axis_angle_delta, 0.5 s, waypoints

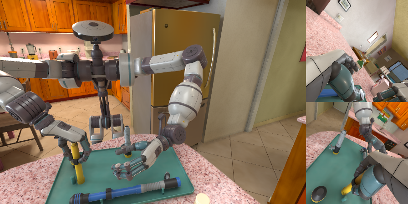R 642 -35 136, 0 1 -100, 16 99 1, 24, tips 21 36 153, 30 80 154, 6 81 154. L 724 133 166, -10 -97 -20, -99 10 1, 63, tips 22 -16 153, 30 -99 154, 6 -100 154. Camera 1204 165 585, -91 17 -38, 17 98 2

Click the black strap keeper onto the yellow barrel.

right position: 0.0 0.0 -1.0; gripper: 1.0; thumb: 0.4 3.4 -1.2; index: 0.0 -2.2 -0.7; middle: 0.1 -1.1 -0.4
left position: 0.0 0.0 0.0; gripper: 6.4; thumb: 0.0 0.1 0.0; index: 0.0 0.0 0.0; middle: 0.0 0.0 0.0
